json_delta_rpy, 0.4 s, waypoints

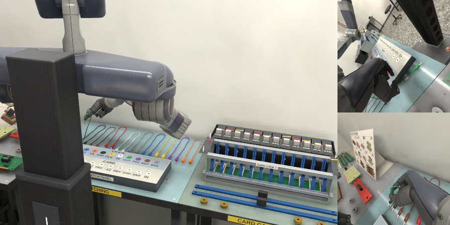R 475 254 130, -43 64 -64, 89 44 -16, 0, tips 14 37 124, 16 56 125, 7 45 63, -11 43 56, -22 42 51. L 305 310 80, 19 -6 -98, 26 96 -1, 5, tips 18 -32 107, 18 -62 108, 6 -44 74, -10 -41 66, -22 -39 60. Base. Camera -829 -551 787, 88 28 -39, 31 -95 1

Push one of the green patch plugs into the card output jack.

{"right": {"position": {"x": 0.0, "y": 0.1, "z": 0.1}, "thumb": {"thumb_x": 4.6, "thumb_y": 27.3, "thumb_z": -12.4}, "index": {"index_x": 6.0, "index_y": -28.4, "index_z": -14.5}, "middle": {"middle_x": 0.0, "middle_y": 0.0, "middle_z": -0.2}, "ring": {"ring_x": 0.2, "ring_y": -0.1, "ring_z": 0.1}, "little": {"little_x": 0.4, "little_y": 0.0, "little_z": 0.0}}, "left": {"position": {"x": -49.1, "y": 5.9, "z": -29.7}, "rotation": {"roll": 2.7, "pitch": 9.4, "yaw": 12.8}, "thumb": {"thumb_x": 0.1, "thumb_y": 0.0, "thumb_z": -0.4}, "index": {"index_x": 0.0, "index_y": 0.1, "index_z": -0.1}, "middle": {"middle_x": 0.0, "middle_y": 0.0, "middle_z": -0.6}, "ring": {"ring_x": 0.0, "ring_y": 0.1, "ring_z": -0.5}, "little": {"little_x": 0.2, "little_y": 0.0, "little_z": 0.1}}}
